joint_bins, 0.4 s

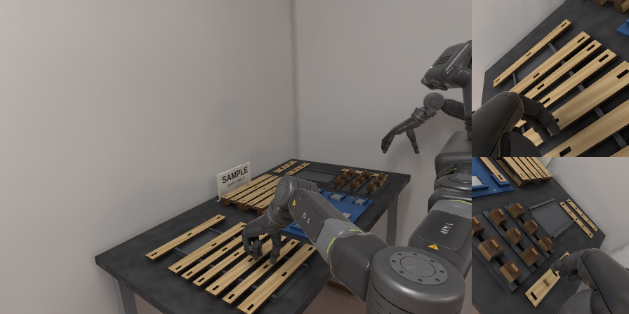R joints 113 110 -78 122 102 -76 -5, 337 -449 129, 0 0 -100, 95 30 0, 96, tips 15 -12 123, 21 106 124, 4 106 125, -13 107 122, -28 104 102. L joints 98 91 -83 127 69 -64 42, 436 371 49, 0 0 -100, -100 0 0, 29, tips 15 -25 124, 24 -68 125, 7 -69 126, -10 -41 66, -21 -39 59. Torso joints 172. Base. Camera 14 907 502, 65 -71 -27, -75 -66 -8

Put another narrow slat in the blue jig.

128 128 128 128 128 128 128 255 128 128 128 128 128 128 128 128 128 128 128 128 128 128 128 128 127 128 128 127 128 129 78 128 128 128 128 128 128 128 128 128 128 128 128 128 128 128 128 128 128 128
